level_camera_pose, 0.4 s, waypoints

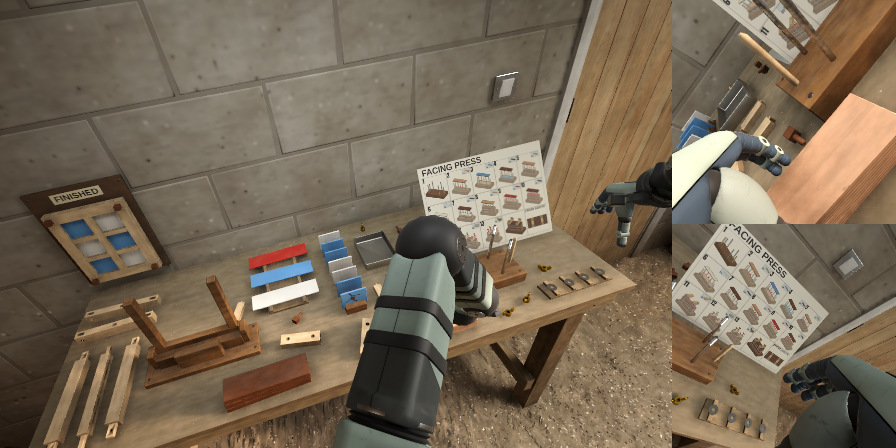R 474 453 510, 0 100 1, 15 -1 99, 81, tips 13 -10 103, 18 89 104, 3 90 105, -11 90 102. L 171 739 524, 0 100 0, 25 0 -97, 64, tips 13 -1 104, 20 -77 105, 5 -78 105, -9 -34 55. Base. Camera 779, -7 61 79, 99 12 0
R618613377500600501515499599081t500500500i500500500m500500500r500500500 L543685381500600500525500403064t500500500i500500500m500500500r500500500 B500500500

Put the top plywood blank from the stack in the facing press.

R619613377 L543686381500600500525500403059t500496500i500504500m500503500
